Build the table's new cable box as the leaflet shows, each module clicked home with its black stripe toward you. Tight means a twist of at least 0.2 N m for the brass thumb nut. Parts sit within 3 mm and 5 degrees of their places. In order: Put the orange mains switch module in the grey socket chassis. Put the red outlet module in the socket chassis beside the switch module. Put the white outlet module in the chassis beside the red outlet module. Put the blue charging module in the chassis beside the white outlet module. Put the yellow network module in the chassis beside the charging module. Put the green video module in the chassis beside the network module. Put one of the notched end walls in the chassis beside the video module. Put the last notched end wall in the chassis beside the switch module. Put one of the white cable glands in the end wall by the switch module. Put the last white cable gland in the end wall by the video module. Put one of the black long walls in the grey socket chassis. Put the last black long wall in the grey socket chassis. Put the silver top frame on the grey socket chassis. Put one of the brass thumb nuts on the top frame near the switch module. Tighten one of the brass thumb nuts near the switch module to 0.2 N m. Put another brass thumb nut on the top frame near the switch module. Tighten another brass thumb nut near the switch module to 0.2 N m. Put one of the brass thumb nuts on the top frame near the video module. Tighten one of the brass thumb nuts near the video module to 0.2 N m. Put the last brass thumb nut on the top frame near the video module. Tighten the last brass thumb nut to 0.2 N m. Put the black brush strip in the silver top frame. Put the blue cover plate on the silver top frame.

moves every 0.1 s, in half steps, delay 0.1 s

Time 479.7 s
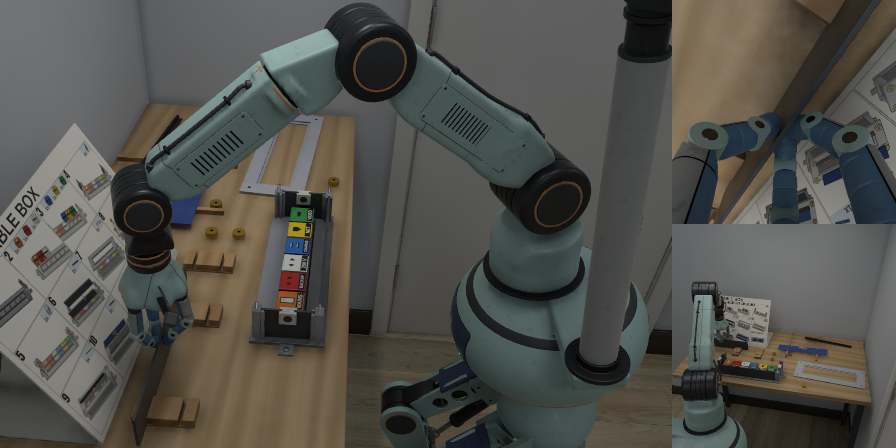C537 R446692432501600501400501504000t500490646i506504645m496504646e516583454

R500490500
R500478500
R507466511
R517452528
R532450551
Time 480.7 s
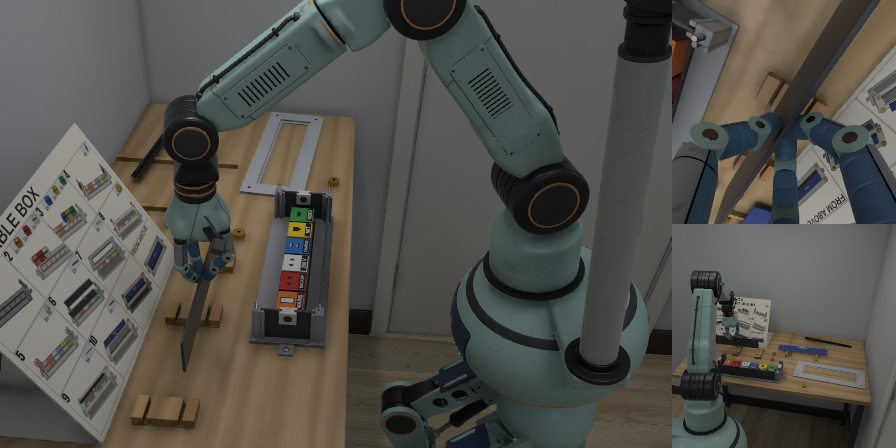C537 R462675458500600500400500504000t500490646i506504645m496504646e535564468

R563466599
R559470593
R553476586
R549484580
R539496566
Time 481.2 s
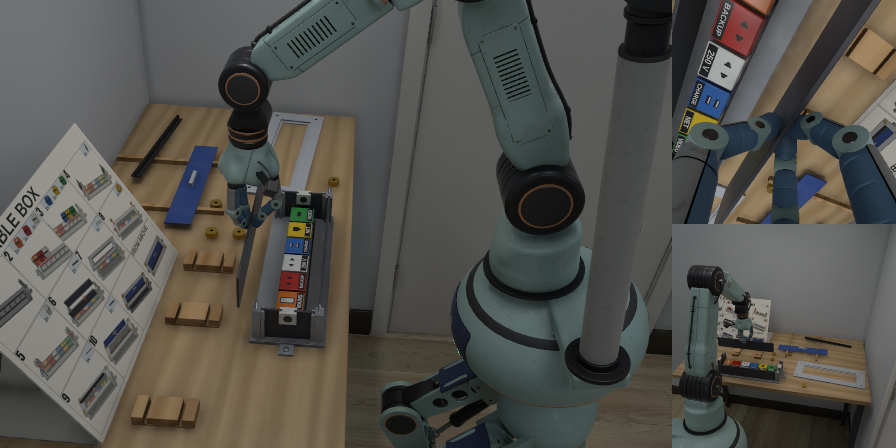C537 R476668481500600500400500504000t500490646i506504645m496504646e547557474

R525508542
R512512519
hold
hold
hold
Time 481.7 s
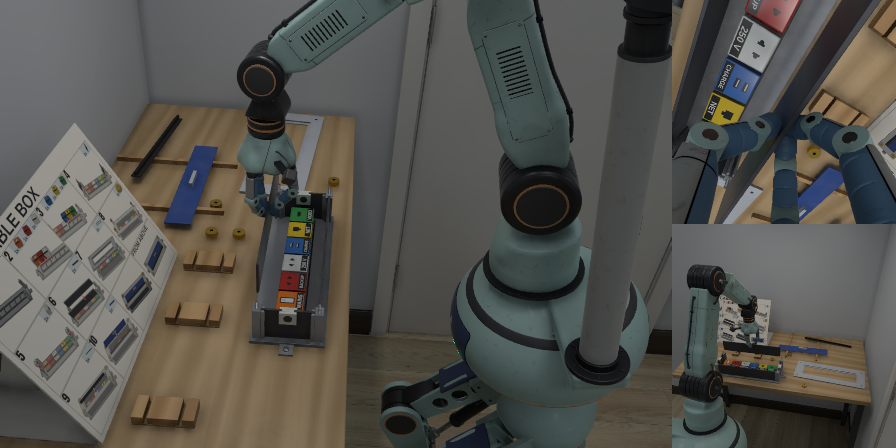C537 R481670489501600500400501504000t500490646i506504645m496504646e550555476

R500510500499500497500
R500522500497502497500
R498526499
R500520500
R501512503
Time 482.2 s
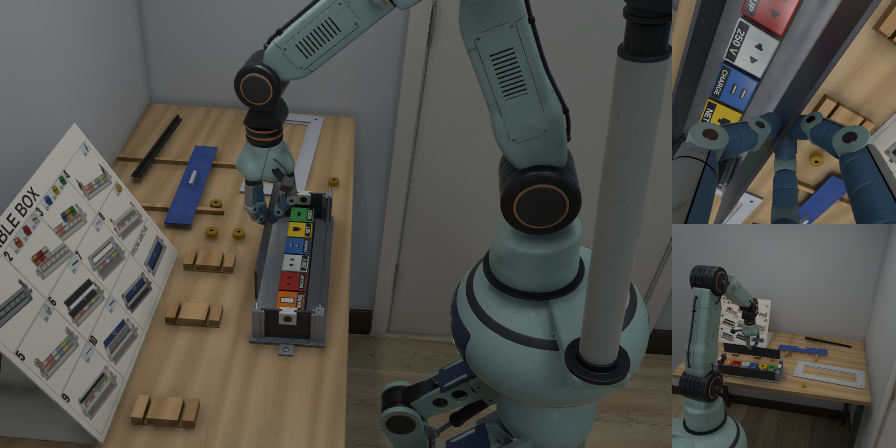C537 R481674488502600499400503505000t500490646i506504645m496504646e547557477

R500506504
R499510502
R500514500504500500500
R501510498
hold
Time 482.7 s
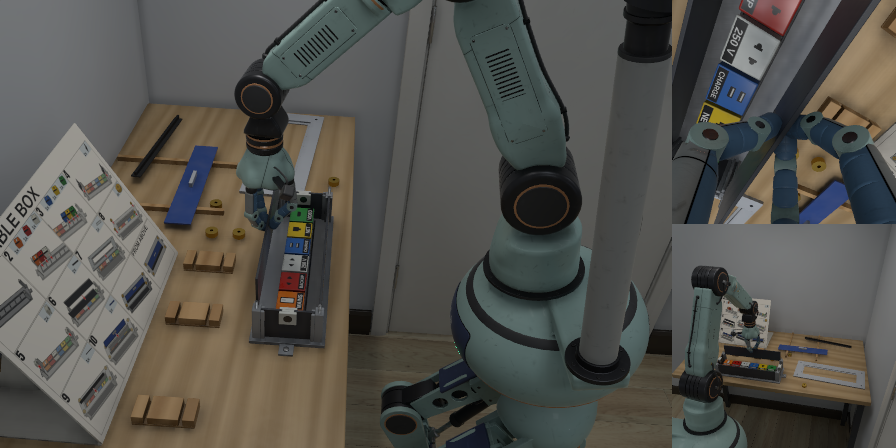C537 R481677489503600500400503505000t500490646i506504645m496504645e545558477

hold
hold
R500506500
R500516500
R500530500
R499540502
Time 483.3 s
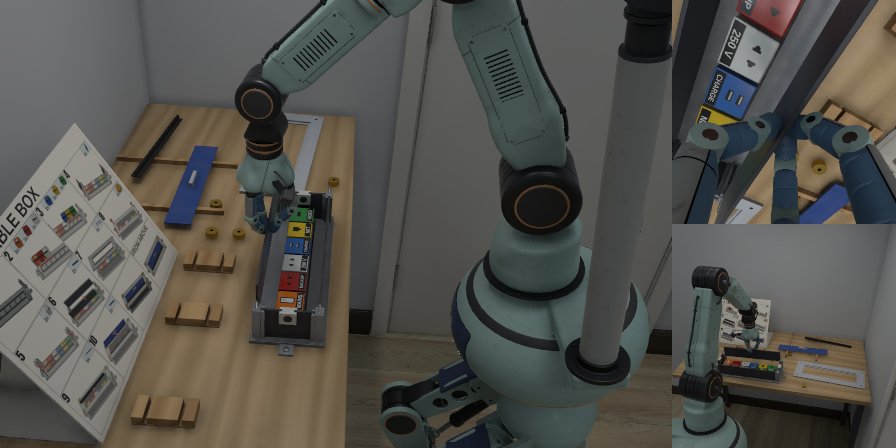C537 R481680488503600501400503505000t500490646i506504645m496504645e543559477

R501544503
R501544503
R499532502
R501524503
hold
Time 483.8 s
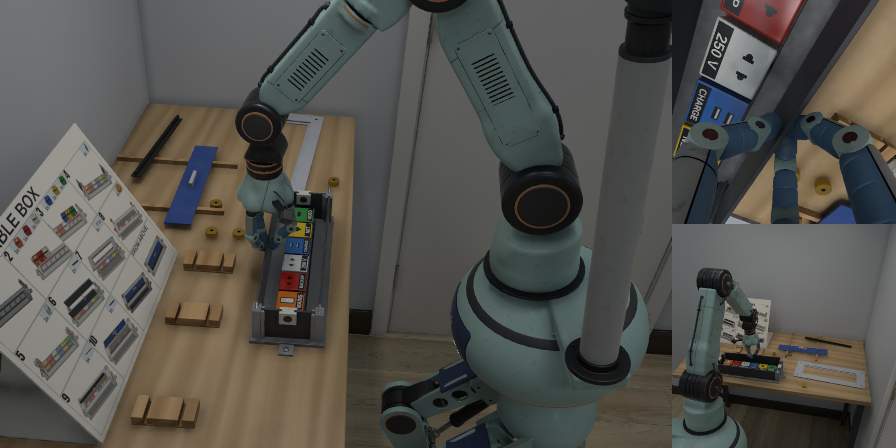C537 R481689488502600501400502505000t500490646i506504645m496504645e538562478

hold
R500504500
hold
R500502500t500519489i478487483m522486482
Rt500507497i492495495m508495495
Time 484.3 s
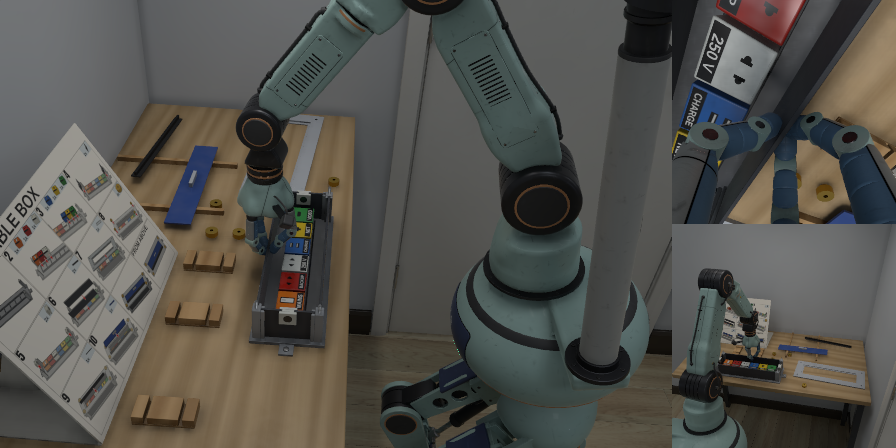C537 R481691489503600501400503505000t500490646i505504645m496504645e537563478

Rt500499500i501500500m499500500
Rt500497500i503501500m498501500
Rt500495500i504502500m496502500
Rt500492500i507504500m491504500
Ri507504501m490505500
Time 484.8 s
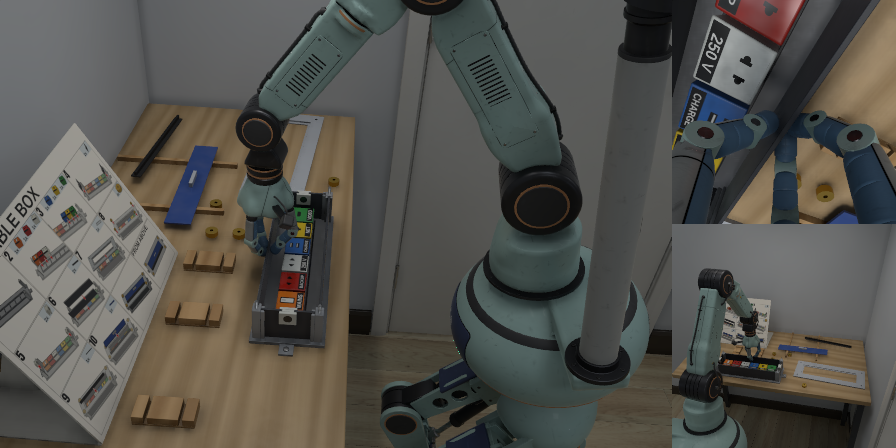C537 R481691489503600501400503505006t500486646i509506645m493506646e537563478

Rt500497500m493503500
Ri503501501m496501501
hold
R500498500
R500486500i501500500
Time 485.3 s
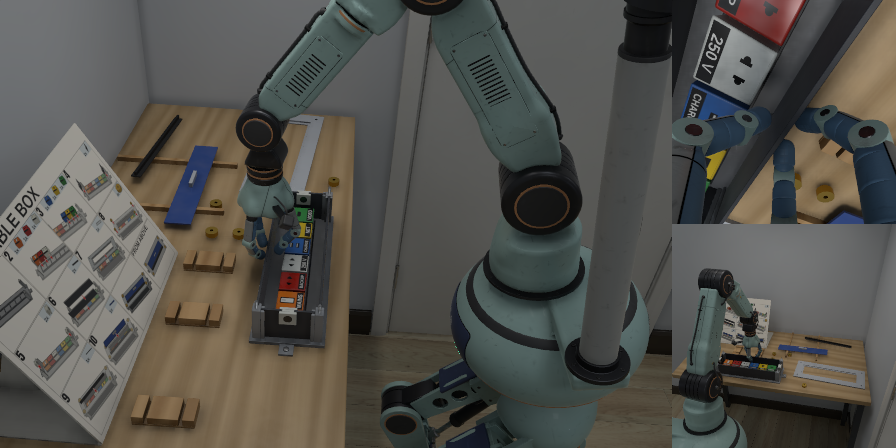C537 R481691489503600501400503505022t500480646i515509646m483510647e537563478

R500474500
R500470500
R500472500
R500482500
R500494500
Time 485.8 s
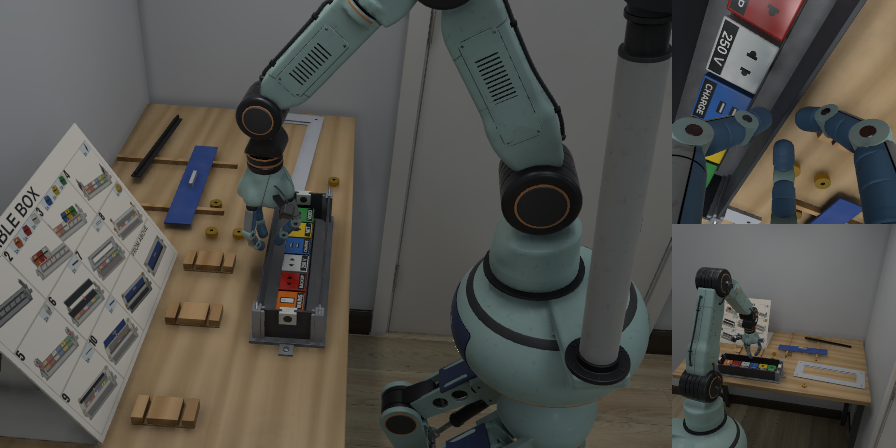C537 R481684489502600501400502505022t500480646i516509646m483509647e541560477

hold
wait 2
Ri501501500
Rt500487504i512507504m488507503
Rt500456504i539522504m462522504
Rt500430492i563536492m437537492
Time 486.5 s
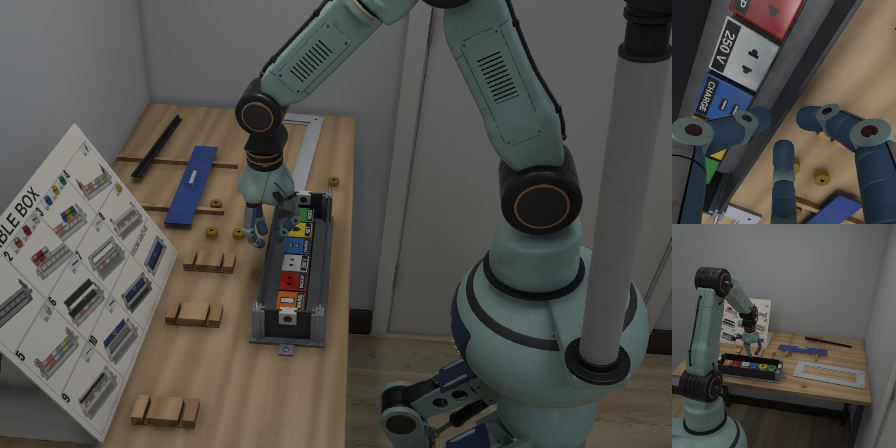C537 R481684489503600501400503505028t500477647i519511647m481511648e541560477

Rt500429479i564537479m436537479
Rt500454477i544526477m456525477
Rt500481486
Rt500494494
Rt500494493
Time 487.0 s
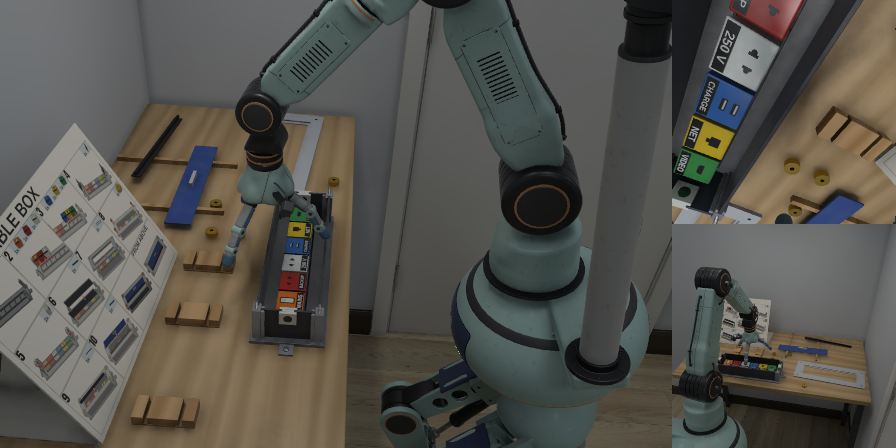C537 R481684489503600501400503505142t500395631i594555630m406554630e541560477

Rt500498497m499501499
R499498502500502500500t500508507i491495506m509495506
R500490511500506500500t500512510i489493508m512494508
R500484528500514500500t500511510i489494508m511494508
R500486551500524500500t500504502i495497503m505497503
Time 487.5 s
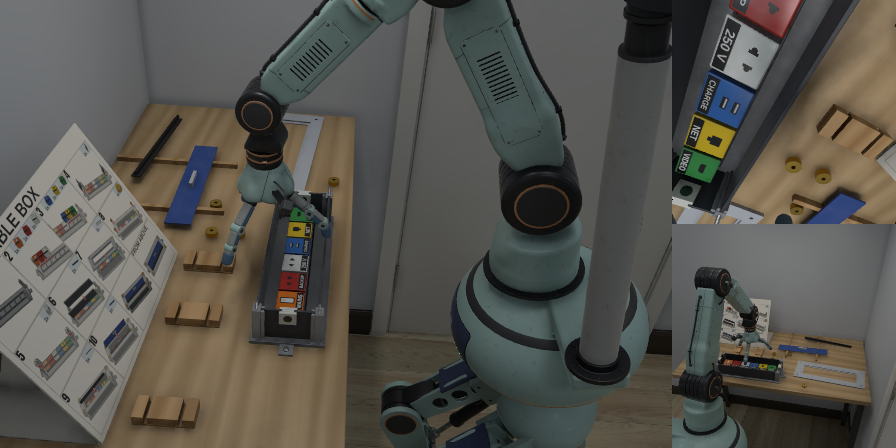C537 R481683490503600501400503507142t500399634i588551634m412551634e542560478

R501492571500534500500t500502501i497498502m502499502
R500498584500540500500t500508504i490494506m510494506
R500502590502544501500t500518508i478487510m523487510
R502506597502548501500t500499500i501501500m499500500
R501506605502550501500
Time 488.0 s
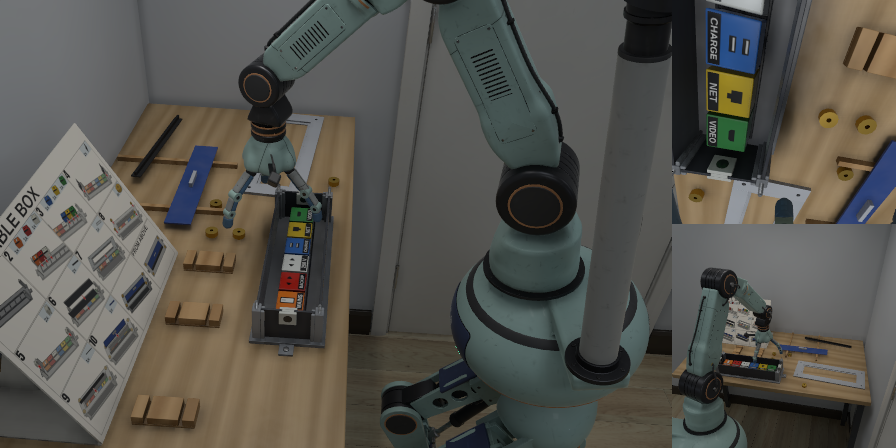C537 R482682511502600500409502542142t500415643i570541644m430540644e540562486

R501506610502550501500m488507494
R501508610502552501500
R500508607502552501500
R500506607502552501500
R500506607502552501500
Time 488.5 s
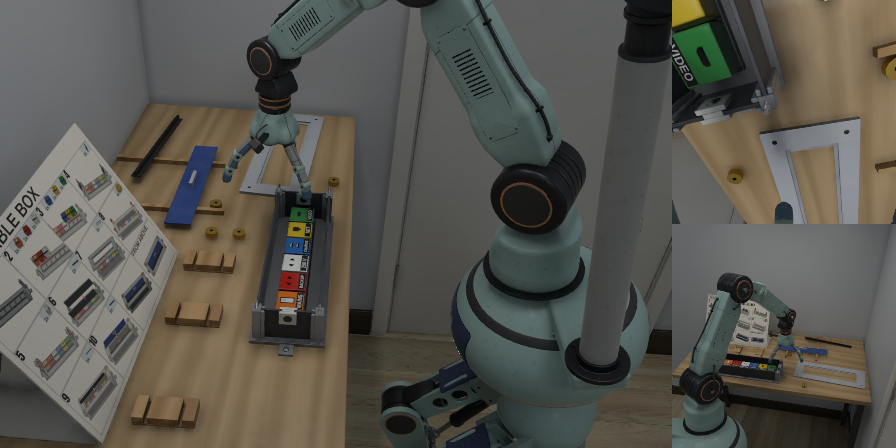C537 R482683538502600499436502577142t500405638i582548639m418547639e536567497

R501508610502552501500
R501508610502552501500
R501510605502550501500
R500514603502550501500
R501526594502544501500
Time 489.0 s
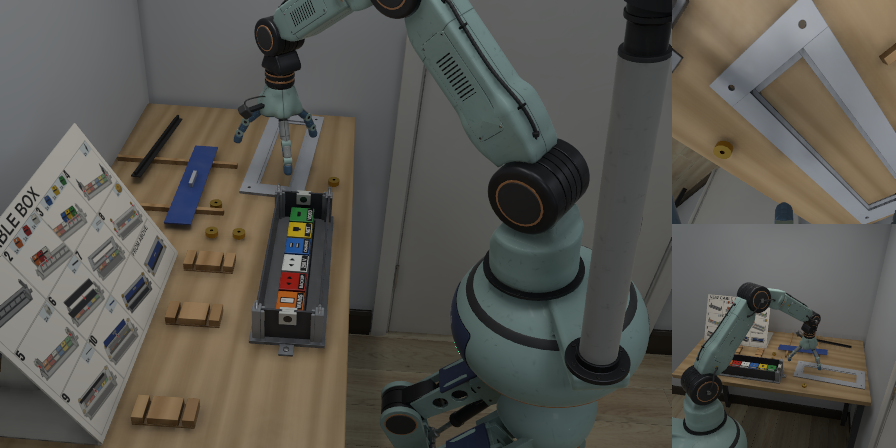C537 R482686570501600499485501599142t500405638i582548639m418548639e532580517

R501542577502536501500
R501550554502526501500
R500544528502514501500
R498530510
R499514502
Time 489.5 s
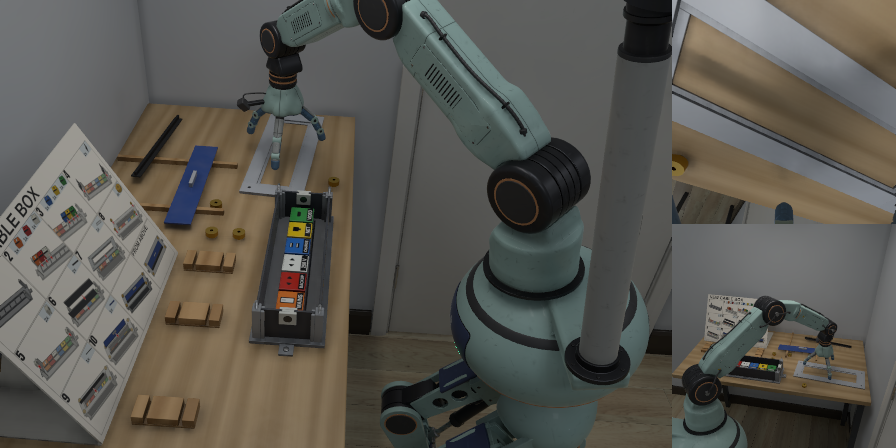C537 R483697586501600499511501599142t500405638i582548639m418548639e529592526

R500504500502500501500
hold
hold
R498508499
R500518500
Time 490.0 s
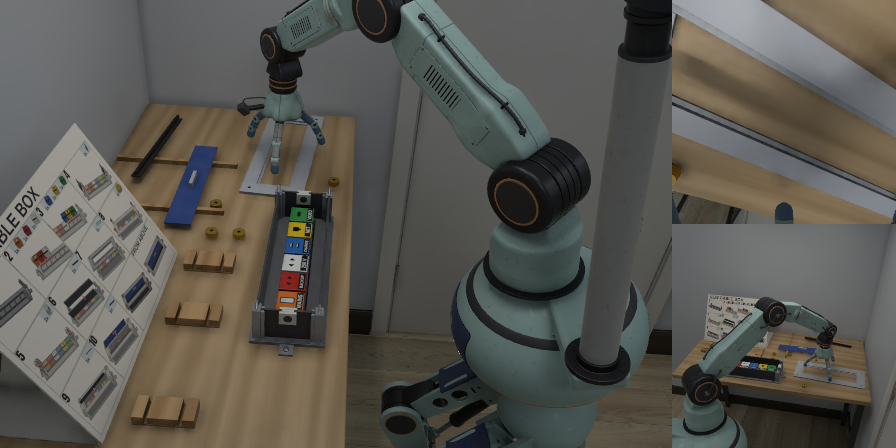C537 R483698586501600500511500599142t500405638i582548639m418548639e529592526

R501526498
R501528498
R500526500
R500522500
hold
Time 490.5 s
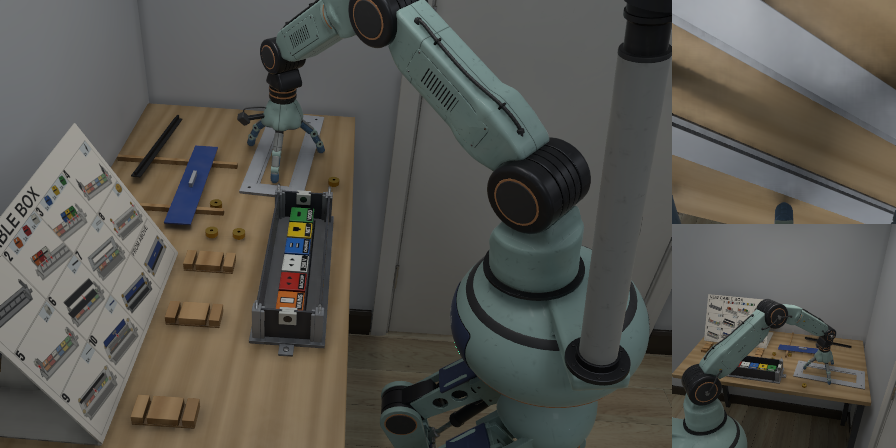C537 R483704586501600500511500599142t500405638i582548639m418548639e528595527

R500504500
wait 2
Rt500505504i495497504m505497504
hold
Rt500506504i495496504
R500506500t500508504i494496504m506497504
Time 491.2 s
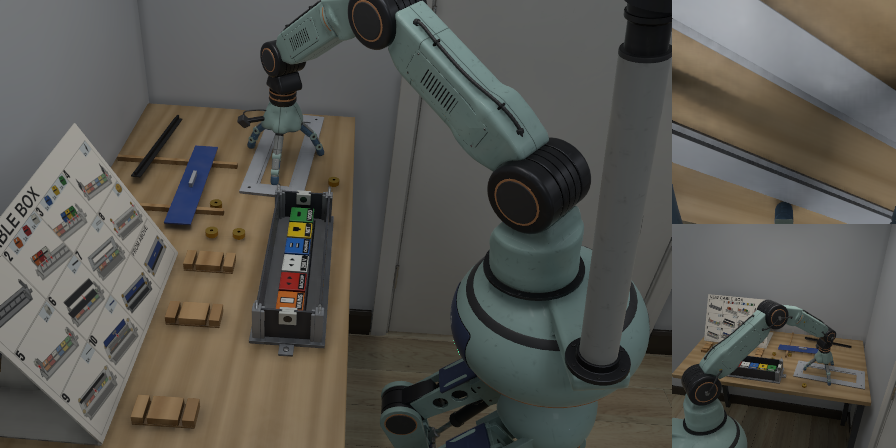C537 R482705586501600500511500599142t500406640i581547640m419547640e528595528

Ri493496504m506496504
Ri493496504m506496504
Rm507496504
Rm507496504
Ri494496504
Rt500501500i498499501m503499501
Rt500519507i473484509m527484509
Rt500540509i446469507m554469507
Rt500557506i427458495m574458496
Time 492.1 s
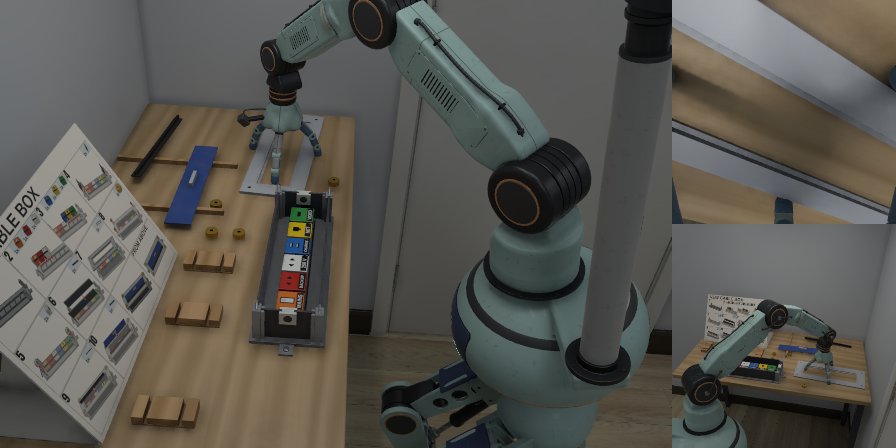C537 R482703586500600500511500599142t500416645i572538646m426538645e528595528

Rt500552503i429463492m572463493
Rt500544500i428472490m573471491
Ri428481490m573478491
Rt500526499m574480490
hold
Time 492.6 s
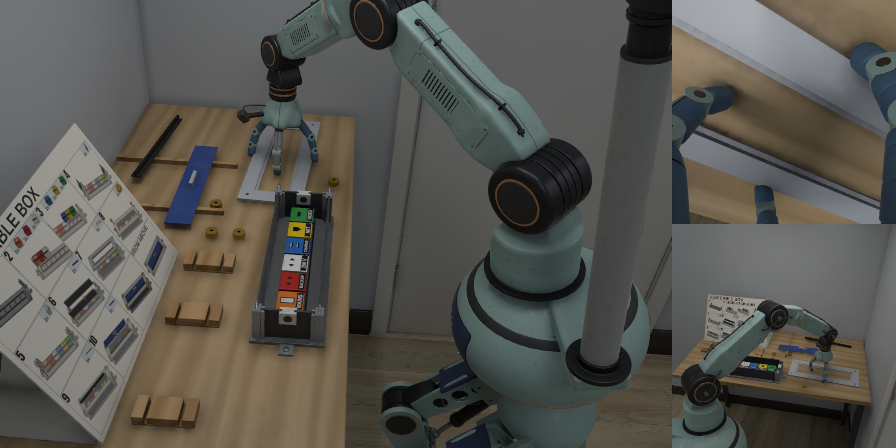C537 R482702584500600495510505599116t500451649i571515647m427517646e528596528

hold
hold
hold
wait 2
Rt500510499
Rt500493495
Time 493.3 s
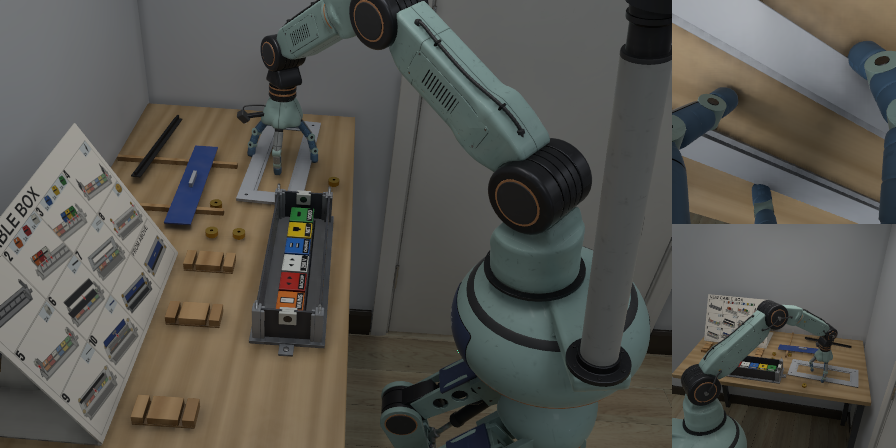C537 R482702584500600496510504599114t500452650i571514647m427516646e528596528

Rt500490494i427485490
hold
hold
hold
hold
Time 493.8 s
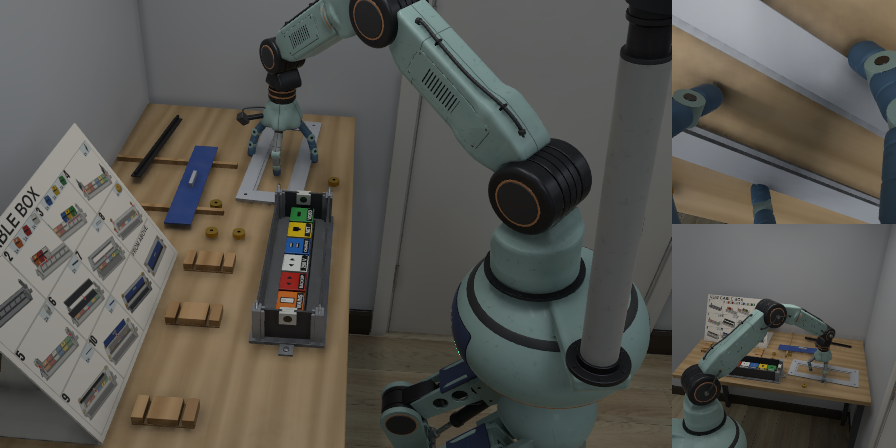C537 R482703585500600501510499599121t500442644i571514647m427515646e528594527

hold
hold
R503518508
R503512508
R502506505
R502500505
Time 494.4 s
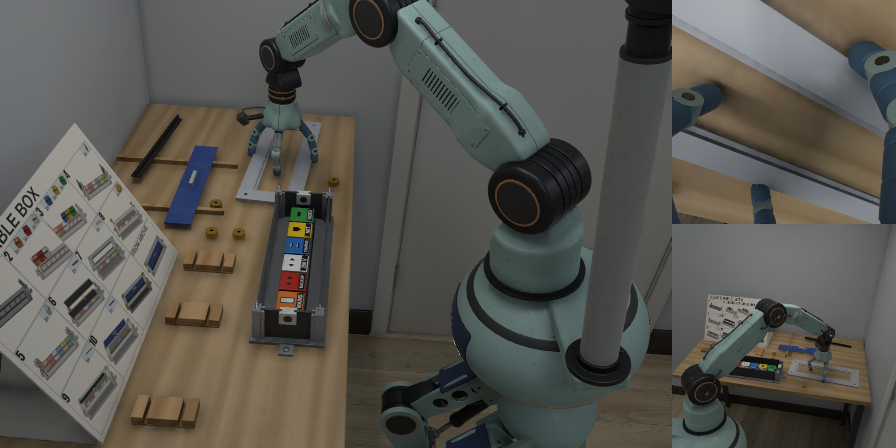C537 R482703585501600501510499599121t500442644i571514647m427515646e528594527

R503496503
R501494503
hold
R500492500
R500490500
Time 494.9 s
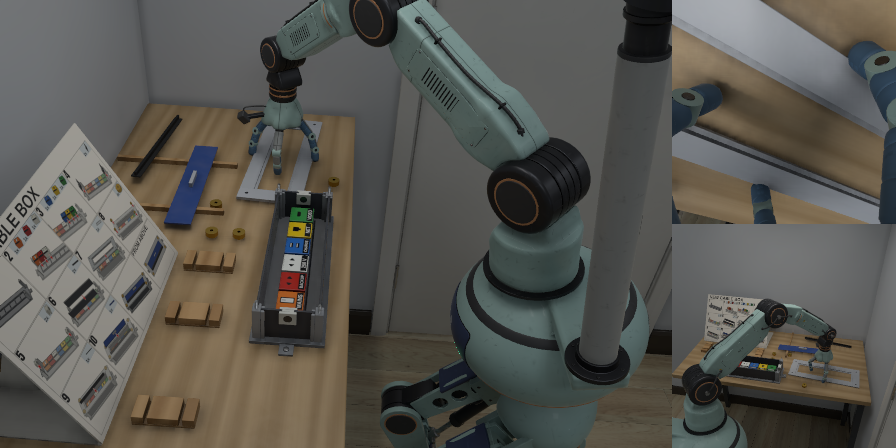C537 R482702586501600500511500599121t500442644i571514647m427515646e528594527

R500486500
R500484500
R500482500
R501474498503500499500
R501470498507500498500
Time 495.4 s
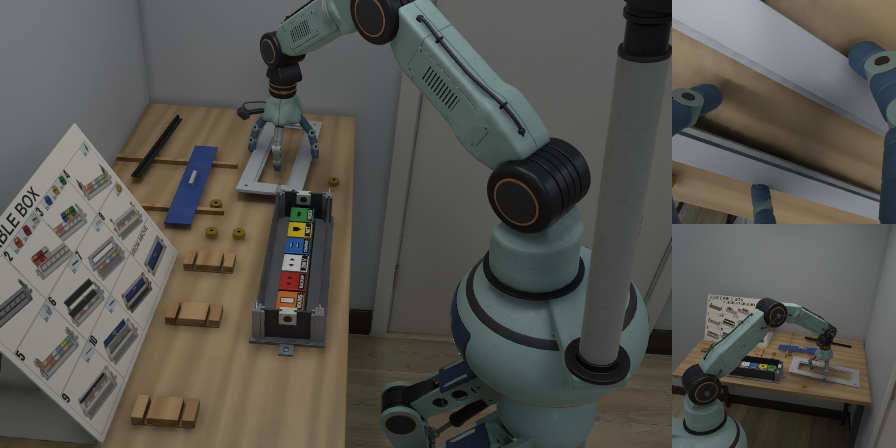C537 R482699586501600500511500599121t500442644i571514647m427515646e529592526

R501470498509500499500
R499470497509500499500
R499476497507500498500
R501482498504500500500
hold
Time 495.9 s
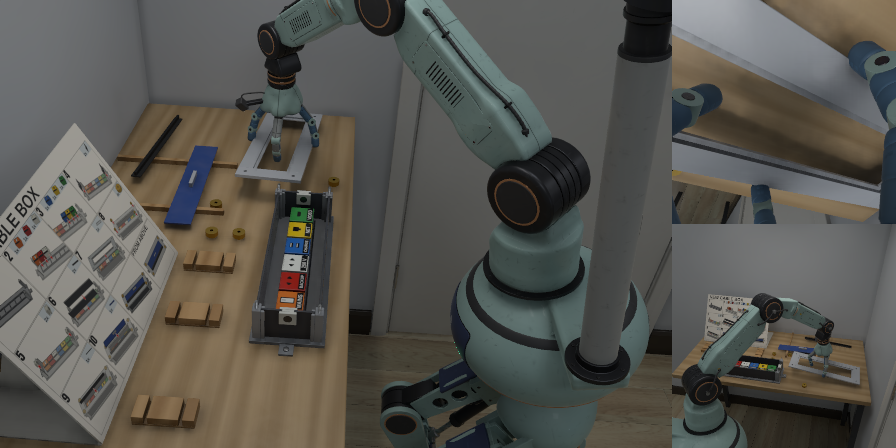C537 R482693585502600506511493599121t500442644i571514647m427515646e530587523

hold
hold
R500490500
R500484500
R500472500
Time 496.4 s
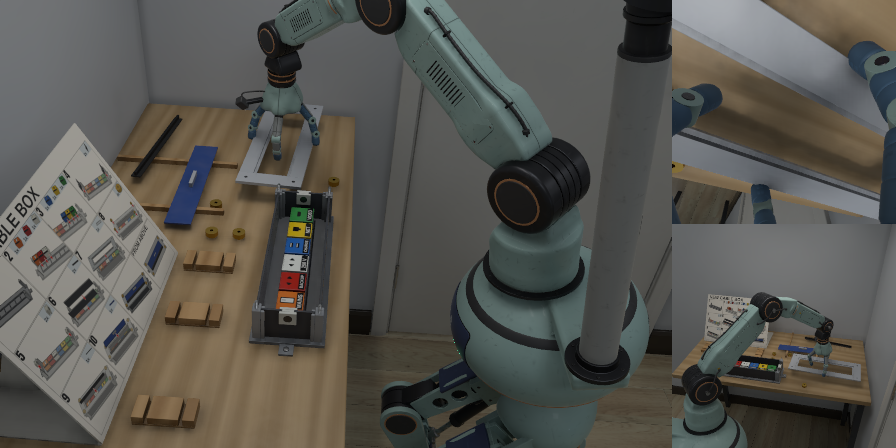C537 R482692585502600507511493599121t500442644i571514647m427515646e530587522

R500462500
R501448496
R502438488
R503430475
R504428461
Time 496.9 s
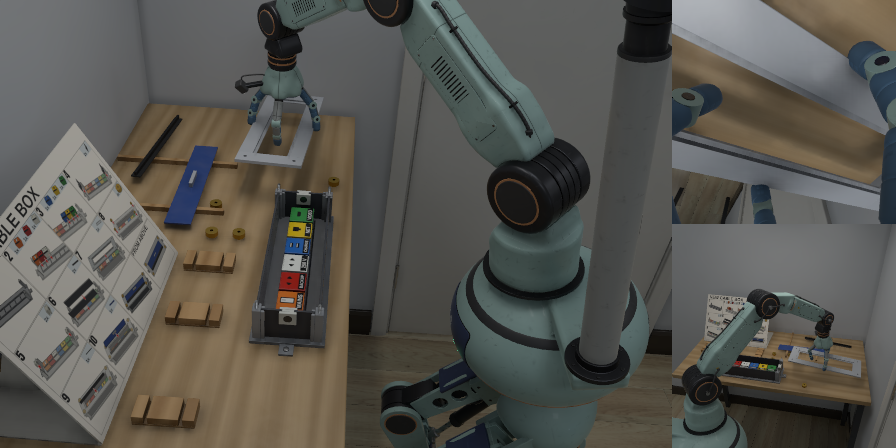C537 R483679584502600507511493599121t500442644i571514647m427515646e534579517

R508438445503498499500
R509452431
R509472420500498500500
R511486414
R512496412498498499500
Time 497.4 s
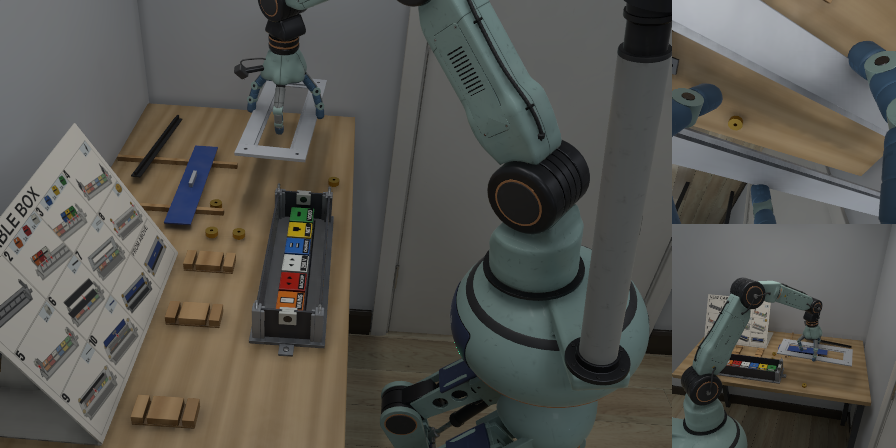C537 R484667569501600508510491599121t500442644i571514647m427515646e539569506

R512500406
R513502404500498500500
R513500404500498500500
R513500404
R513500404498498499500
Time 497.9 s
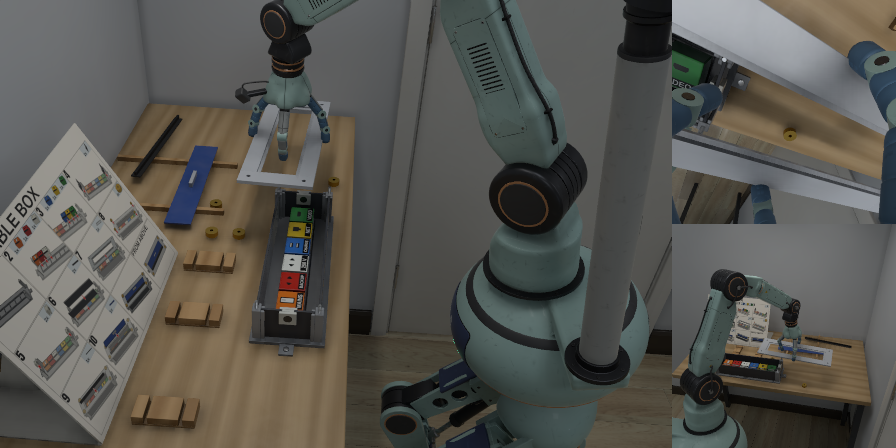C537 R488668541501600508508492599121t500442644i571514647m427515646e547558489

R511500404
R511500404500498500500
R512502406500498500500
R512502411498498499500
R510500418498498499500
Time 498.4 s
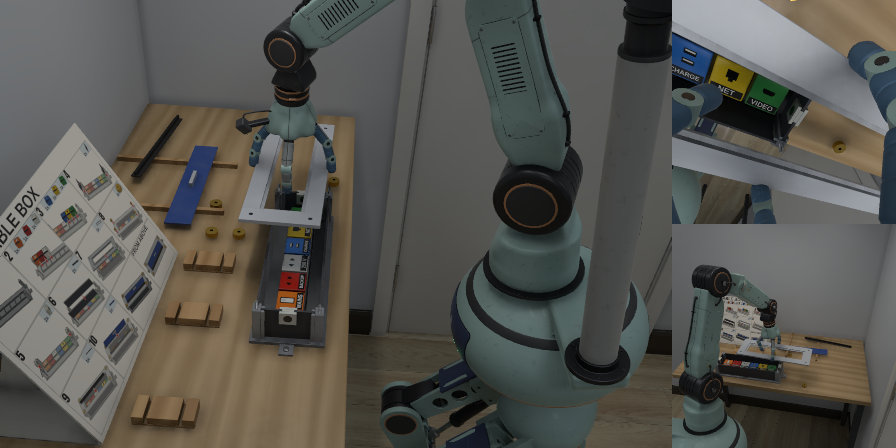C537 R491669517501600509506491599121t500442644i571514647m427515646e553554481

R509500426
R509502431498498499500
R508504433
R510506435
R507508441499498502500
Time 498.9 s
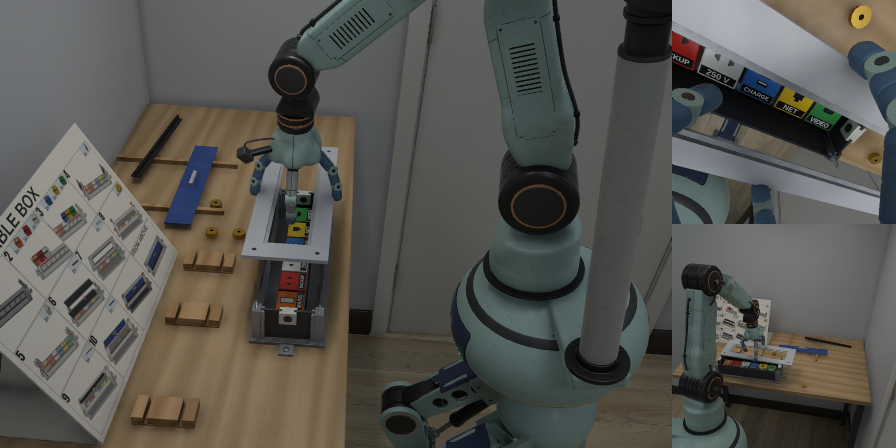C537 R493670497501600508505492600121t500442644i571514647m427515646e558552476

R505512453
R505516465
R503514480
R501510492
R501504498
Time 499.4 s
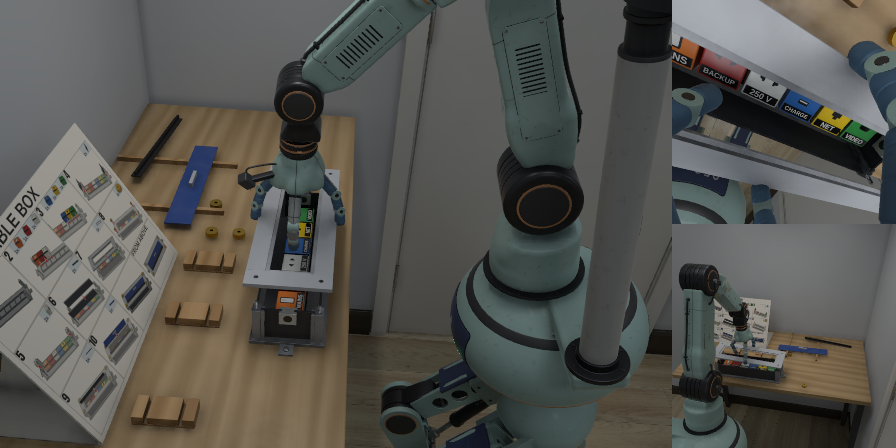C537 R494674485501600508504492600121t500442644i571514647m427515646e558552474

hold
hold
R500500500
R500506500
R500512500
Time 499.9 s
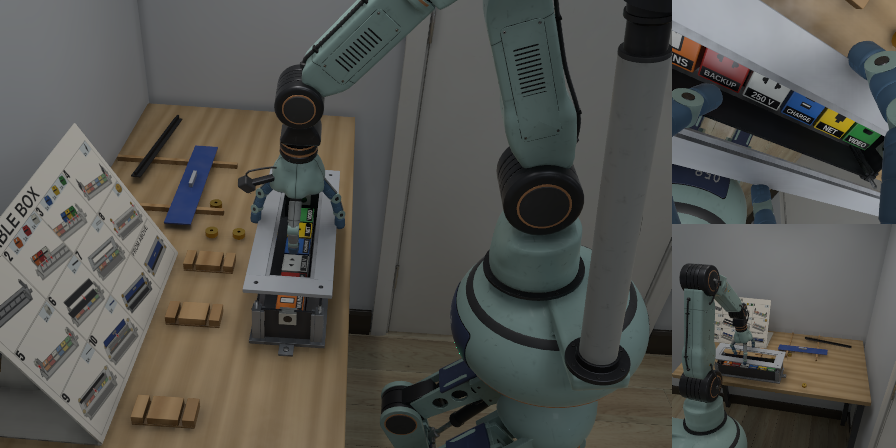C537 R494676485501600508504492600121t500442644i571514647m427515646e557553474

R500514500
R500512500
R500510500
R500508500
R500506500
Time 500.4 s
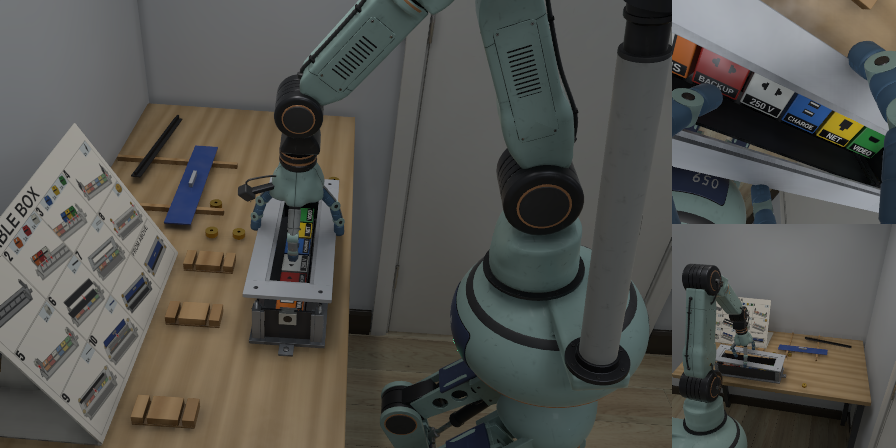C537 R494680485501600508504492600121t500442644i571514647m427515646e554554474

R500506500
R501508498
R501508498
R500508500
R502508501
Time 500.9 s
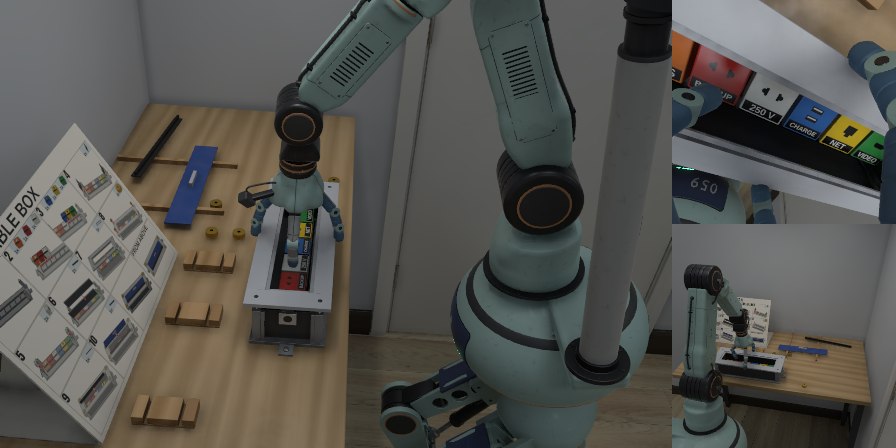C537 R494683485501600508504492600121t500442644i571514647m427515646e552555474

R502510501
R500510500
R500510500
hold
hold
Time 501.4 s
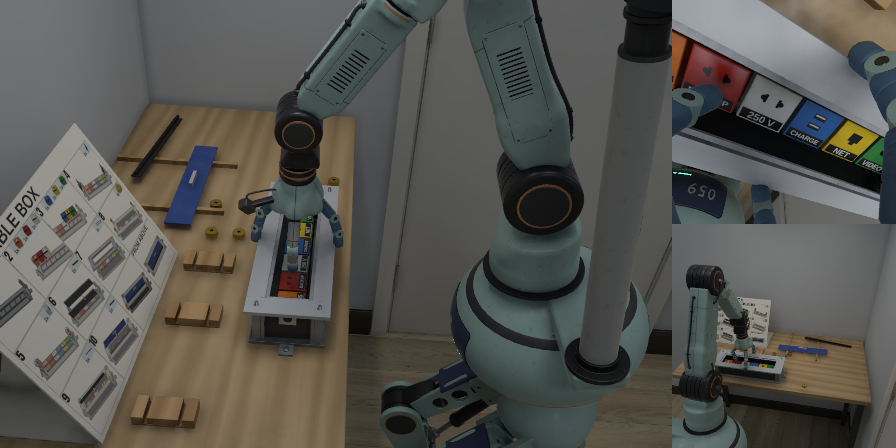C537 R494686485501600508504492600121t500442644i571514647m427515646e549556475

hold
R500504500i459488502m542487502
Ri500500501m500500501
Rt500498500i502501500m498501500
Rt500495500i503502500m497502500
Rt500487502i508510497m494511498
Rt500471498i517524488m485526488
Rt500472495i516527487m486528487
